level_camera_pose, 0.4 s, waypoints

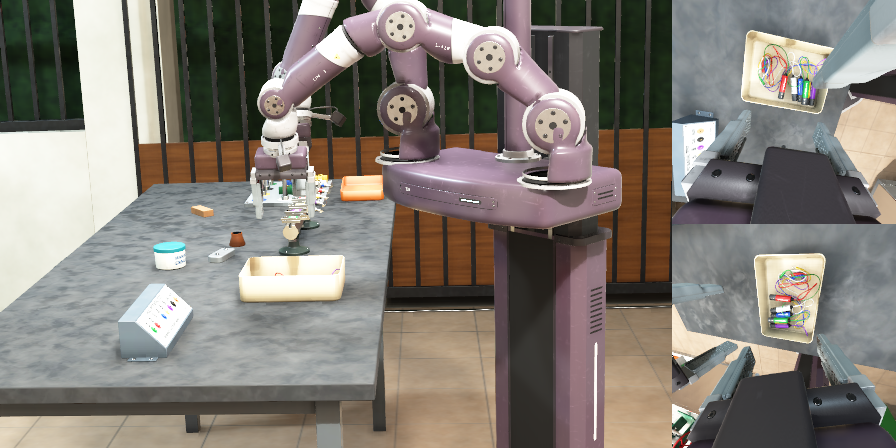R -88 437 2199, 5 95 -30, -12 31 94, 89. L -116 458 2085, 1 98 20, 100 0 -8, 90. Base. Camera 644, -1 23 97, 100 4 0
R478609800505595470488531594089 L471614771501598520600500492090 B500500500

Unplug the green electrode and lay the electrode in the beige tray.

done
